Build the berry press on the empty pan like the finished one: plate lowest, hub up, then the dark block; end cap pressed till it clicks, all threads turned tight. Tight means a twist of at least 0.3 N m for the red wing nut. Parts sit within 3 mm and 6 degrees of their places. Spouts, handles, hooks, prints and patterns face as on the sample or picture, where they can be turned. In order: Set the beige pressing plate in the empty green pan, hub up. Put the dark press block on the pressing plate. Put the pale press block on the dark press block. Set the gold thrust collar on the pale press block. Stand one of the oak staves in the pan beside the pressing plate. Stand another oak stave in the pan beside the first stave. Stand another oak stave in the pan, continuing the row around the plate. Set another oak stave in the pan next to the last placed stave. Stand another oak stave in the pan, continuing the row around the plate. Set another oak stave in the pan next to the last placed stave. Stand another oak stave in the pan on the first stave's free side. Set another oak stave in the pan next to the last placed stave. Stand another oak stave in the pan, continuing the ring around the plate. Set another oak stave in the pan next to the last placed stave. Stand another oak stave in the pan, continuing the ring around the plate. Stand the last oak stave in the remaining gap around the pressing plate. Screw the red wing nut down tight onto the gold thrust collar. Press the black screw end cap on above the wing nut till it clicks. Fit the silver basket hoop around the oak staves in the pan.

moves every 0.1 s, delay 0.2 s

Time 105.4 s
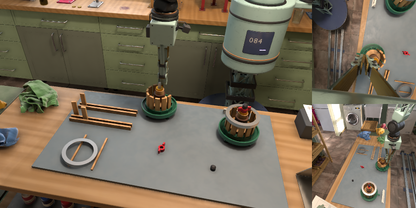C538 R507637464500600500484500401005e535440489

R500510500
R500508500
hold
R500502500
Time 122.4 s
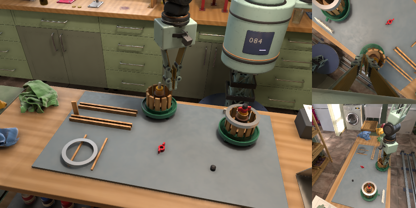C538 R515636456500600500407500464005e541440483

R500507501
R500510500
R500511500
R500510500
R500508500
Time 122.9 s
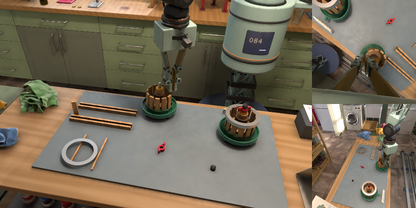C538 R515638456500600500407500464005e540442482

hold
hold
R500502500500500500510
R500502500500500500508
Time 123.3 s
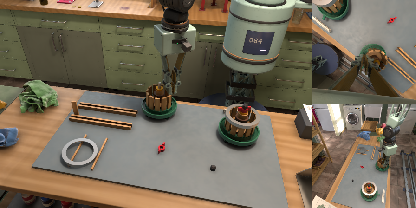C538 R515641456500600500407500464005e539444480

hold
hold
R500497500
R500491500
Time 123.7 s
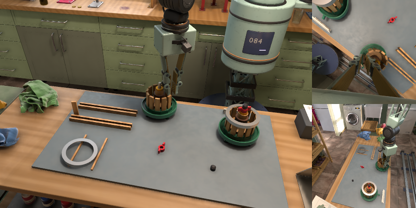C538 R515642456500600500407500464014e539444480

R500480500500497500500
R500467500500492500500
R494460499500487500508
R484462498500483499500
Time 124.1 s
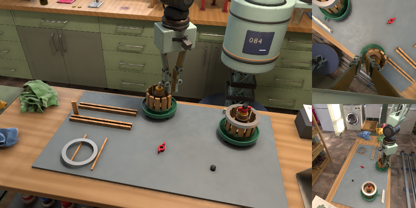C538 R515638456500600500407500463014e541441482

R470475496500481499500
R457491494500481499500
R448504493501481500500
R444510493501482500500
